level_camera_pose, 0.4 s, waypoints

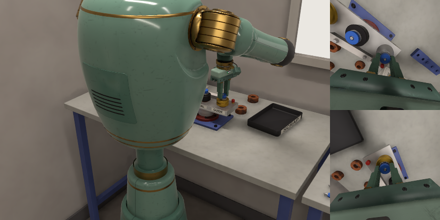R 225 651 1390, 0 100 0, -77 0 -63, 27. L 85 651 1498, 0 100 0, -97 0 24, 26. Base. Camera 798, -1 46 89, 100 3 0
R556663597500600500423500437027 L521663624500600500403500524026 B500500500

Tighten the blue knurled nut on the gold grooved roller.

R556663597500600500402500521000 L521663624500600500459500591000
